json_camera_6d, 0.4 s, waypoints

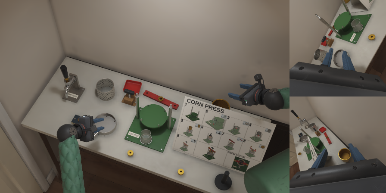R 415 -26 1655, -53 -18 83, 76 -53 37, 68. L -204 128 1714, 59 -15 79, 2 98 18, 30. Base. Camera 2482, -1 -57 -82
{"right": {"position": [0.415, -0.026, 1.655], "rotation": [-0.375, -0.826, -0.421, 0.762, -0.533, 0.368], "gripper": 0.068}, "left": {"position": [-0.204, 0.128, 1.714], "rotation": [0.808, 0.093, -0.581, 0.016, 0.984, 0.179], "gripper": 0.030}, "base": [0.000, 0.000, 0.000]}

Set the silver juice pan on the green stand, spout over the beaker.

{"right": {"position": [0.420, -0.028, 1.656], "rotation": [-0.374, -0.828, -0.419, 0.763, -0.531, 0.368], "gripper": 0.068}, "left": {"position": [-0.202, 0.146, 1.775], "rotation": [0.595, -0.563, -0.574, 0.444, 0.825, -0.350], "gripper": 0.030}, "base": [0.000, 0.000, 0.000]}
